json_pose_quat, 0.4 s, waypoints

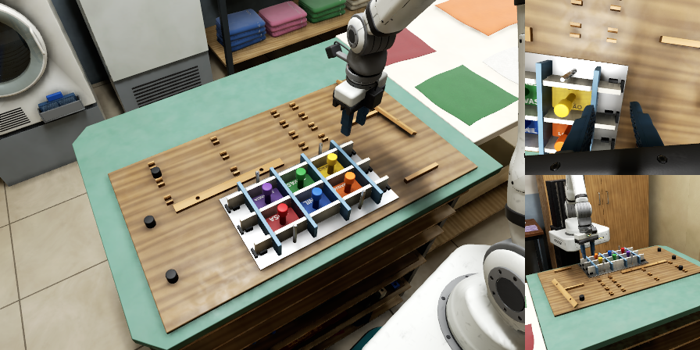R 489 -174 122, 1 0 -100, 1 -100 0, 40. Base. Camera 119 373 719, 51 -39 -77, -65 -76 -5
{"arm": {"position": [0.489, -0.174, 0.122], "rotation": [0.001, -1.000, -0.005, -0.005], "gripper": 0.040}, "base": [0.000, 0.000, 0.000]}

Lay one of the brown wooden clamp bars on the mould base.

{"arm": {"position": [0.515, -0.339, 0.113], "rotation": [-0.003, -0.999, 0.035, -0.003]}}
